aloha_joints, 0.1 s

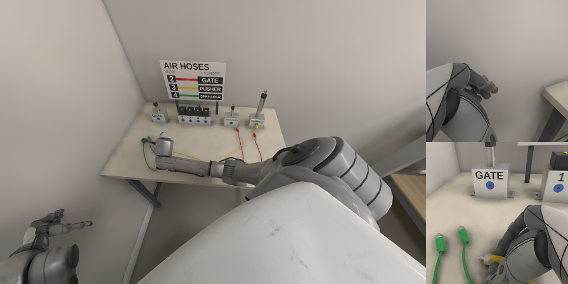R joints 26 13 -39 80 -16 -64 113, 728 -112 803, 44 38 -81, 65 -76 0, 0, tips 18 39 121, 19 62 123, 7 47 75, -11 44 67. L joints -7 17 -12 135 -1 -78 71, 505 274 910, 37 -44 -82, -77 -64 0, 104, tips 9 10 133, 25 -112 135, 6 -113 135, -11 -113 131. Torso joints 777. Base. Head -38 51. Camera 114 -46 1470, 50 -39 -77, -62 -79 0
[-0.128, 0.301, -0.214, 2.360, -0.022, -1.353, 1.241, 1.00, 0.009, 0.010, 0.133, 0.025, -0.112, 0.135, 0.006, -0.113, 0.135, -0.011, -0.113, 0.131, 0.455, 0.224, -0.676, 1.394, -0.288, -1.117, 1.974, 0.00, 0.018, 0.039, 0.121, 0.019, 0.062, 0.123, 0.007, 0.047, 0.075, -0.011, 0.044, 0.067, 0.777, 0.000, 0.000, 0.000, -0.665, 0.883]

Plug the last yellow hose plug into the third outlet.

[-0.127, 0.301, -0.214, 2.359, -0.022, -1.354, 1.241, 1.00, 0.009, 0.010, 0.133, 0.025, -0.112, 0.135, 0.007, -0.113, 0.135, -0.011, -0.113, 0.131, 0.455, 0.224, -0.676, 1.396, -0.287, -1.122, 1.972, 0.00, 0.021, 0.062, 0.111, 0.024, 0.039, 0.109, 0.007, 0.047, 0.072, -0.011, 0.044, 0.064, 0.777, 0.000, 0.000, 0.000, -0.664, 0.883]
